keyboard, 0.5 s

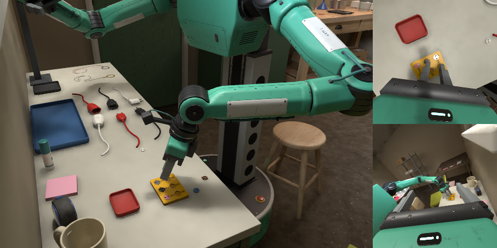R -354 98 893, 74 7 -67, -65 31 -69, 110. L -50 477 616, -33 94 4, 12 0 99, 24. Camera 527, 0 48 88, 100 -1 0

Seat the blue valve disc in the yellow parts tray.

L> d51 f2 s13 q30 l1
